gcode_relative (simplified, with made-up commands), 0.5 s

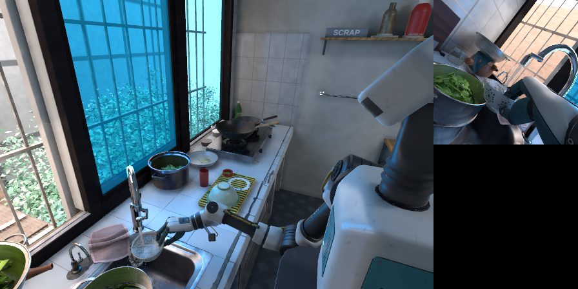R 582 -138 110, 51 40 -76, 60 47 65, 0, tips 14 39 124, 24 52 125, 6 54 125, -10 43 56, -22 42 51. Base. Camera 139 383 819, 36 -84 -41, -92 -40 2

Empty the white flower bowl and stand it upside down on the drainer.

G91 G1 X-46.3 Y-51.1 Z-22.7 A-2.3 B2.6 C-0.1 S0.0
